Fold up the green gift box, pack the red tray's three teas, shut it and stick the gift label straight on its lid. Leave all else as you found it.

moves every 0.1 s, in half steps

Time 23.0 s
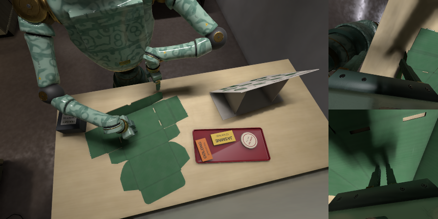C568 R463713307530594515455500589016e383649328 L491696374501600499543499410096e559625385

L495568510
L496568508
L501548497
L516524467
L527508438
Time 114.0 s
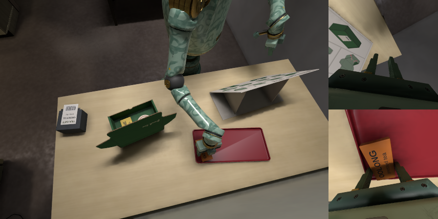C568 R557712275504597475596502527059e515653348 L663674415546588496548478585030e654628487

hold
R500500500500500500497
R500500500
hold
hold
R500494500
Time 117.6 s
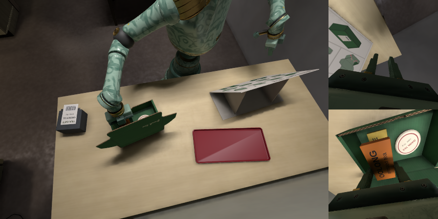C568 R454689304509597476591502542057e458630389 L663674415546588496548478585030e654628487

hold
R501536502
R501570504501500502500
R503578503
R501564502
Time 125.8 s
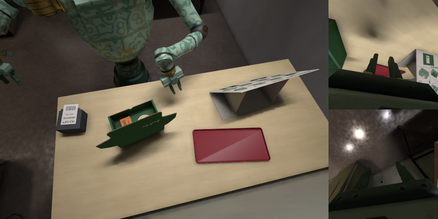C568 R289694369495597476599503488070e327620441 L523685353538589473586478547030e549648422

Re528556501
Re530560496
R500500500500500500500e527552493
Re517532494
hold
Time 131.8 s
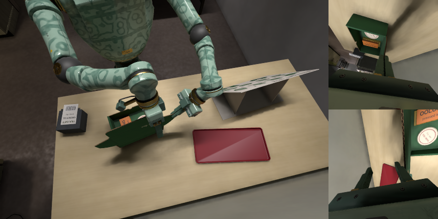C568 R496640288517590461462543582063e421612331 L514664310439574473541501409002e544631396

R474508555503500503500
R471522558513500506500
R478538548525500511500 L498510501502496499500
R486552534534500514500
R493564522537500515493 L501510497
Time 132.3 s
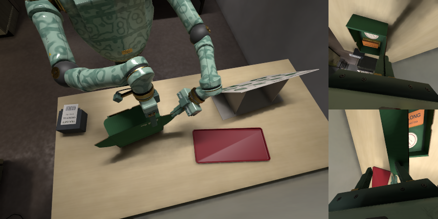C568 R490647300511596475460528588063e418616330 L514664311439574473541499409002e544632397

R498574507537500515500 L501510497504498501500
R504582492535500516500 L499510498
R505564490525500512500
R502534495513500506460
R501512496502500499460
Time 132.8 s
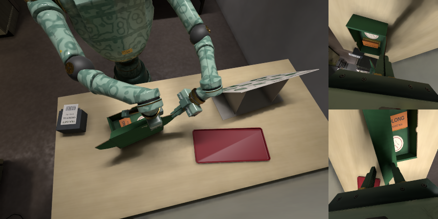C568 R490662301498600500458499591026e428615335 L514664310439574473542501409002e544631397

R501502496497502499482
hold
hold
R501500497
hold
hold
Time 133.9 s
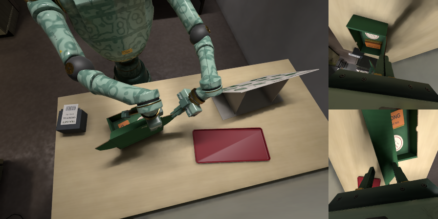C568 R490663300499600500459500591050e428615335 L514664310439574473542501409002e544631397

R500474500
R500430500
R477426489502500493500
R440458472507500483496
R412490460511500477500
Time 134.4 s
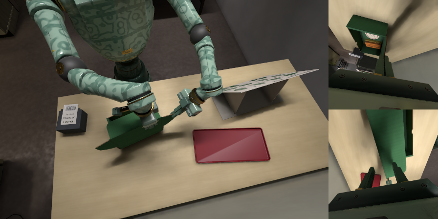C568 R484651298505600502459500591049e420613330 L514664310439574472542501409002e544632397

R405496456512500475494
R407494458512500475500
R410494459512498475500
R410494459512498475500
R407494458512500475496
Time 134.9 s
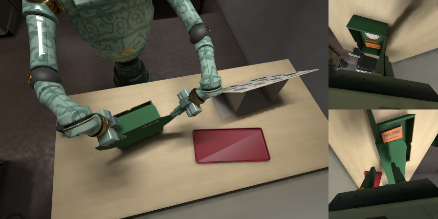C568 R459649286528595513459500591043e395620325 L514664310439574473541501409002e544631397

R410496459512500475500e440514504
R410500459512500475500
R414514459511500475500
R419530462511500475500
R435538469512500475500
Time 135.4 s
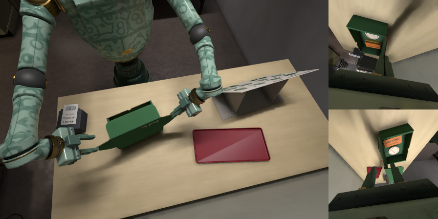C568 R438651276548585523458499591039e381622326 L514664310439574473541501409002e544632397

R459538478511502477500
R482528489507502483500
R495514498504500492500
hold
hold
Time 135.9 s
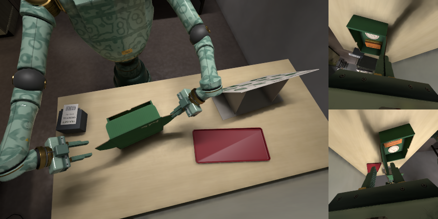C568 R430658272560575529459498591039e381622326 L514664310439574473541501409002e544632397

hold
R499500498 Le504496501
Le513484502
Le520476502
Le522472501
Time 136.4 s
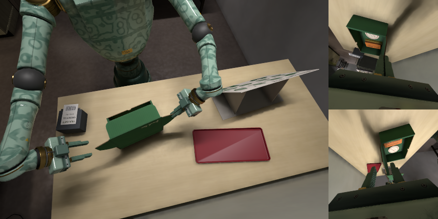C568 R430658272560575529459498591039e381622326 L514664310439574473541501409002e547628397

R500500500 Le519472500
hold
hold
R515528506501498502500
R529554511499496503492
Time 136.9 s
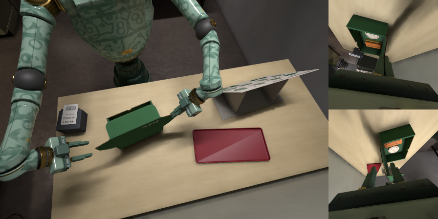C568 R430660272559575529458498591039e382623326 L514664310439574473542501409002e549624397

R534552514
R529538511500500500469
R517520507
hold
hold
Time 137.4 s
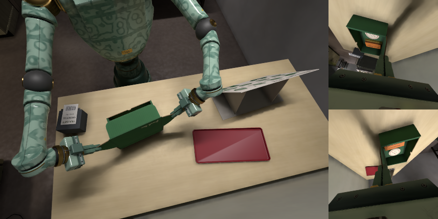C568 R436668275559576529457498590001e385627328 L514664310439574473542501409002e549625397

R505506502500502500500 L499510503501498497500
R501508510500518500500 L496510508501480497500
R499508517500536500500 L493510515501460496500e540508550
R500508523500544500500 L488510521501454497500
R500508523501546502500 L486510522501454497500
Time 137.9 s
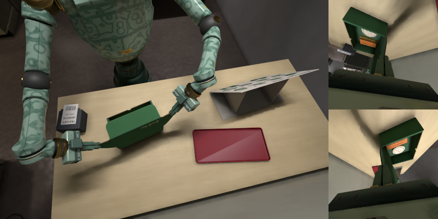C568 R435668277563576515478499598001e374637335 L512664313448574458562499421002e556626406

R501508523503546501500 L485508518504454499500
R504508524503546501500e457544548 L484508516504454499500
R506510523503546501500e467540547 L482508515504456499500
R508510523503544501500e474532543 L482508515504456499500
R507510521503544501500e481526538 L479508512504456501500
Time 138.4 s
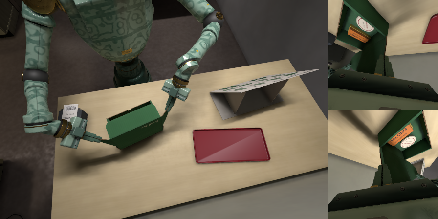C568 R435667283564575485521501598001e362647347 L508664317470574439589498454002e560627412

R509512520503544503500e488524534 L478508510504456501500
R511512520503546503500e497524528 L477508508504456501500
R513514519503546503500e506526525 L477508506504456501500
R512514517503546503500e518526521 L476508504504456501500
R513516514503544503500e527526518 L477508501504456501500
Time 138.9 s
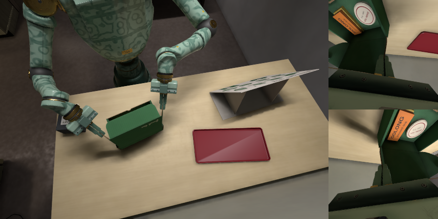C568 R437667288553574459560502580001e361654356 L502664319498573431600498496002e553633407

R515516512505544502500e539526516 L477508500505456502500
R517516511506546504500 L476506498505456502500
R516516509503546503500 L477506495505458502500
R516518509503544501500 L477508495503458501500
R509524514495536498500 L476514504493466498500
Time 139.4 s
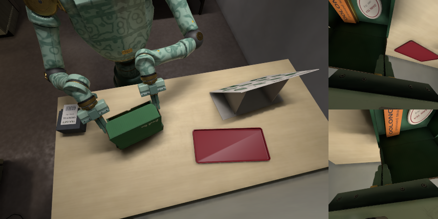C568 R441667292534573441585502552001e373662361 L497664318524572435594499533002e536640397

R500530519485526493500 L477520514483476493500
R491536524477516489500 L479526524473486490500
R486540526473510488500 L482530527470492487500
R481544525470506487500e438502566 L484534529466498486500
R481546525468506486500e446498565 L487536530463500485500
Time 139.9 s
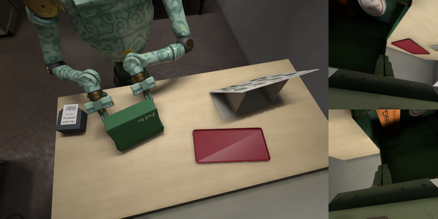C568 R440673299533548419593499537001e362666378 L491671324543548423587501549002e530649402

R482546523466504486500e464502569 L488538527463500483500
R484542520469504489500e485508568 L491534522466500486520
R489528512482504496500 L494520515478500493500
R495514504 L498506507
hold
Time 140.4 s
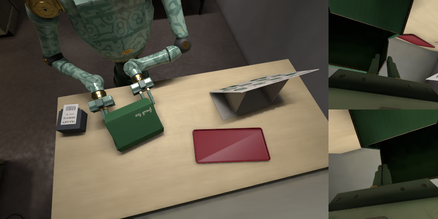C568 R438680304537524410593497538001e356666391 L489677328546523414588503548022e528654406

R497506499503502503500 L498500507
L480488541e493514517
L469476572e490526533
L505470559502500499500e520512533
L553468526510502499500e560484522
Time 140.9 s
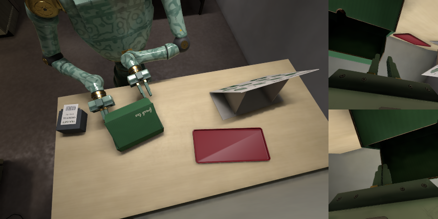C568 R438680304538524410592498538001e356666391 L486673339546524414588503548022e528657411

L573466498531512498500
L569464487554522498500
L553458476565526499500e574422477
L536452464565528499500e551416457
L521446457565528499500e524416441
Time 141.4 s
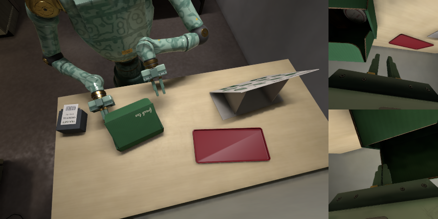C568 R438680304537524410593497538001e356666391 L501664337533557425594486531022e548639407

L507446458567528498500e500416430
L485444461565530499500e477414419
L461446465561534498514e457416417
L441458469549546496500e445440430
L426472470536560494514e436468443
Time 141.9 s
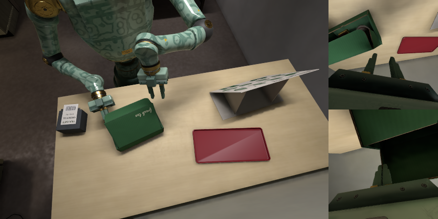C568 R438680304537524410592498538001e356666391 L496648325516592464596477484036e541618388

L419496473528566495500e430492454
L416514476527566497515e421504461
L417526480527564497500e414508466
L421530480526564495507e407504470
L436526486526566495500e414498477
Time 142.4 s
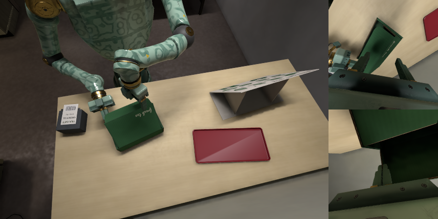C568 R438680304537524410592498538001e356666391 L474652318503599485568487428072e519618377

L453518493526562495500e425494483
L476512498516538497500e454496490
L494504500504514499500
hold
hold
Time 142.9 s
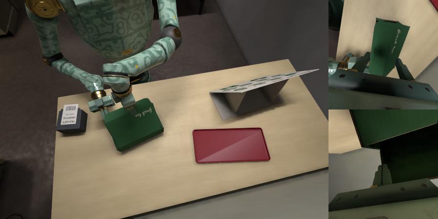C568 R438680304537524410592498538001e356666391 L468654317503600497543496410072e509616374

hold
hold
L499502498
L501502497
L501500497
hold
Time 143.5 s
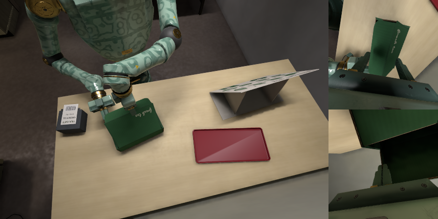C568 R438680304537524410592498538001e356666391 L468654316503600496543496410072e509617374

hold
hold
L499538496492498496500
L497572492485498494500
L498566494
R499506498503502503520 L499540498496500499500
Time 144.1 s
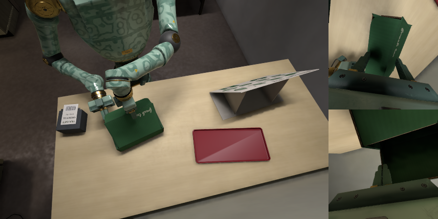C568 R438680304537524410592498538001e356666391 L468665315505599490543489411072e508624377

L500518500
hold
hold
R496504508
R481522538 L500504500
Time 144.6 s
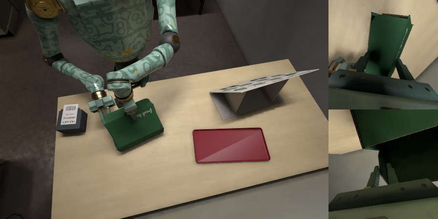C568 R437681305536525410593498537021e356666391 L468667315505599489543488411072e509625377

R461536566 L500508500500500500496
R429524547e443470555 L500510500497500499500
R408500508e425454521 L502512499497500499488
R414478478e430452492 L502512495497500499500
R436462467e443458475 L502510495497500497487
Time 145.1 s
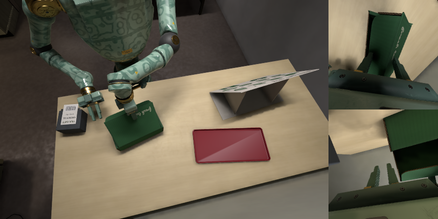C568 R419683311537526411593498538021e341658400 L468670314506599488543486411057e508626378

R443456462e449458469 L500514500489500493500
R445456464498502501500e454456471 L498520507480500490495
R456464471e464462476 L498526511475500489500
R470474479 L494530515475500489500
R483486489 L493532515478500491497
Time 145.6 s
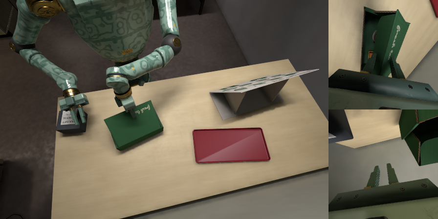C568 R407674303536525410593498537021e330647393 L468674316514595473541469414039e511632381

L493532515483500493500
L493532517490500495500
L493532517499500498500
L494530515505500502500
L493528517510500505539
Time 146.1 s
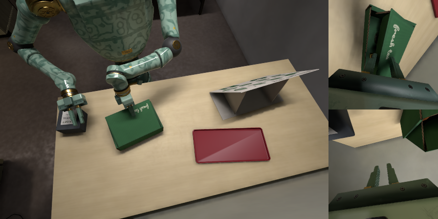C568 R406673302536525410593499537021e329647393 L466683320518591463540459418037e512638385

L489524529518500509500
L482520540525500512500
L484522533528500514500
L490524520527500512500
L494526513525500511500
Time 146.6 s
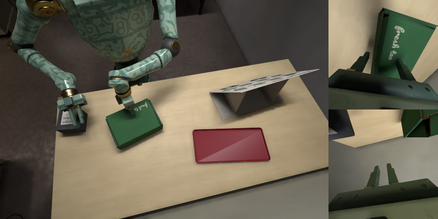C568 R406673302536525410593499537021e329647393 L462689327509598483543481412076e510640385

L497526510522500509500
L498524505513500506500
L499522504
L499514503
hold
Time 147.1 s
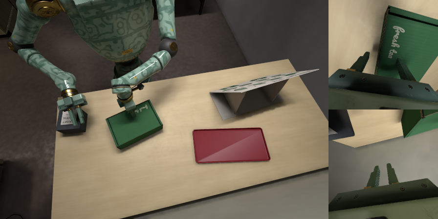C568 R406673302536525410593499537021e329647393 L462694328504600493543492410076e508640386

hold
hold
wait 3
L501474502
R500498500499498503503 L503442501503500501492
R500494500489492525500 L508418506
